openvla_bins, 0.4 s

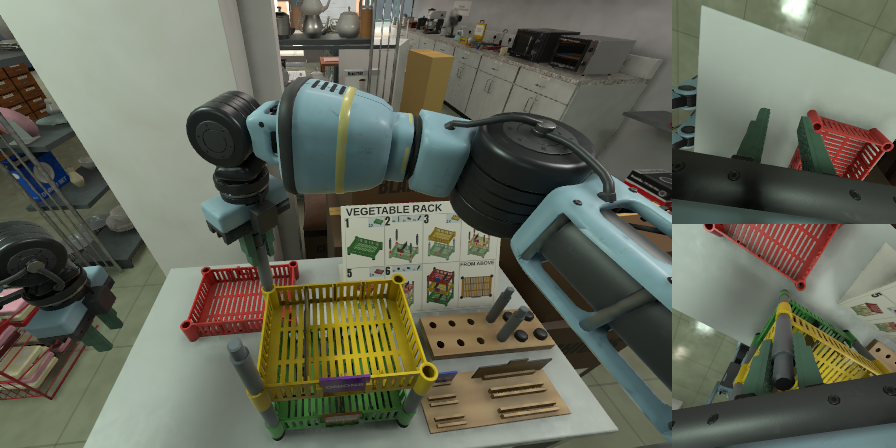R -126 49 447, -1 77 64, 65 -48 59, 21. L -411 199 485, 0 77 63, -17 -62 76, 32. Base. Head -7 40. Camera 658, 0 -77 -64

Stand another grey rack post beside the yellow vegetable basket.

128 134 133 128 128 128 0 128 128 128 128 128 128 74 128 128 128 128 128
